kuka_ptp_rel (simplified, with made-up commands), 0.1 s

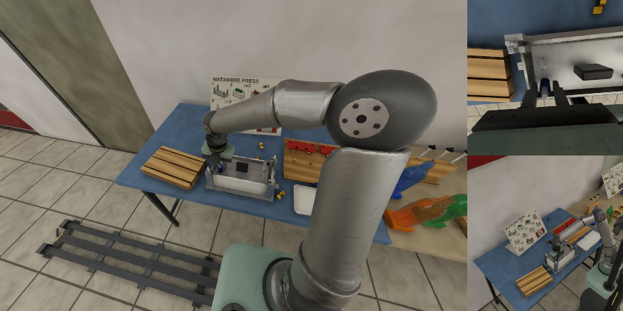R joints -1 22 50 113 -21 54 63, 367 303 930, 0 0 -100, -1 -100 0, 31. Torso joints 441. Base. Head 12 50. Camera 8 167 1449, 63 14 -76, 22 -98 0

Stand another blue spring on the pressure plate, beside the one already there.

PTP_REL {A1 0.69, A2 -1.17, A3 0.62, A4 -1.29, A5 1.38, A6 2.04, A7 -1.22}
GRIP(40.7)
